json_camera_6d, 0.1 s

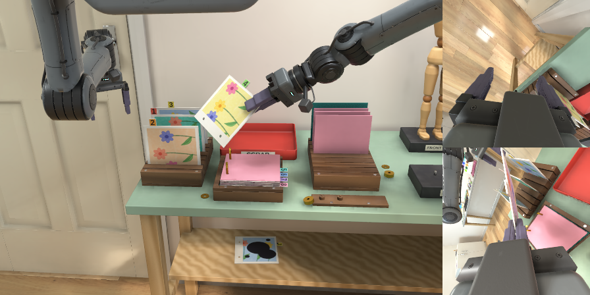R 77 -104 1116, -82 44 37, 53 33 78, 6. L -333 -106 1316, 4 90 43, 92 -20 34, 94. Base. Camera 599, -4 -90 -43
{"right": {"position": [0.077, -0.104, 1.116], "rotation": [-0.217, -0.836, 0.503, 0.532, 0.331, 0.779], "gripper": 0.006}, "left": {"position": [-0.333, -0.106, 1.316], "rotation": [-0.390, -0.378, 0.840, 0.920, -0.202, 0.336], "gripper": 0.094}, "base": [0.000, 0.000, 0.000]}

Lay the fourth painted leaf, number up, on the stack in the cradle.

{"right": {"position": [0.096, -0.078, 1.101], "rotation": [0.034, -0.790, 0.613, 0.508, 0.542, 0.670], "gripper": 0.000}, "left": {"position": [-0.333, -0.106, 1.316], "rotation": [-0.390, -0.378, 0.839, 0.920, -0.201, 0.337], "gripper": 0.094}, "base": [0.000, 0.000, 0.000]}
